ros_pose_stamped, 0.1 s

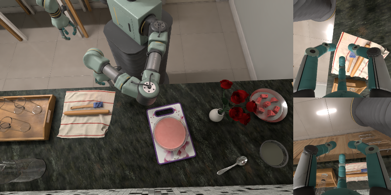R 370 -227 1109, 0 0 -100, -17 99 0, 34, tips 0 -25 147, 21 12 146, -22 13 147. L 399 171 1058, 0 0 -100, 0 100 0, 34, tips 0 25 146, 22 -12 146, -21 -12 147. Base. Camera 500 650 1899, -22 -28 -93, -73 69 -4
right_pose: {position: {x: 0.3699, y: -0.2270, z: 1.1093}, orientation: {x: -0.086, y: 0.996, z: -0.001, w: 0.002}}
right_gripper: {position: 0.0335}
right_thumb: {thumb_x: 0.0000, thumb_y: -0.0245, thumb_z: 0.1466}
right_index: {index_x: 0.0214, index_y: 0.0123, index_z: 0.1465}
right_middle: {middle_x: -0.0216, middle_y: 0.0127, middle_z: 0.1468}
left_pose: {position: {x: 0.3995, y: 0.1708, z: 1.0578}, orientation: {x: 0.001, y: -1.000, z: 0.000, w: 0.000}}
left_gripper: {position: 0.0337}
left_thumb: {thumb_x: 0.0000, thumb_y: 0.0249, thumb_z: 0.1463}
left_index: {index_x: 0.0217, index_y: -0.0123, index_z: 0.1463}
left_middle: {middle_x: -0.0213, middle_y: -0.0123, middle_z: 0.1465}
base: {forward: 0.0000, left: 0.0000, turn_left: 0.000}

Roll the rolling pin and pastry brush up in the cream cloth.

right_pose: {position: {x: 0.3694, y: -0.2274, z: 1.1094}, orientation: {x: -0.086, y: 0.996, z: -0.001, w: 0.002}}
right_gripper: {position: 0.0333}
right_thumb: {thumb_x: 0.0000, thumb_y: -0.0250, thumb_z: 0.1466}
right_index: {index_x: 0.0214, index_y: 0.0121, index_z: 0.1465}
right_middle: {middle_x: -0.0214, middle_y: 0.0122, middle_z: 0.1468}
left_pose: {position: {x: 0.3991, y: 0.1703, z: 1.0581}, orientation: {x: 0.001, y: -1.000, z: 0.001, w: 0.000}}
left_gripper: {position: 0.0338}
left_thumb: {thumb_x: 0.0000, thumb_y: 0.0246, thumb_z: 0.1459}
left_index: {index_x: 0.0222, index_y: -0.0125, index_z: 0.1464}
left_middle: {middle_x: -0.0210, middle_y: -0.0128, middle_z: 0.1468}
base: {forward: 0.0214, left: -0.0344, turn_left: 0.100}
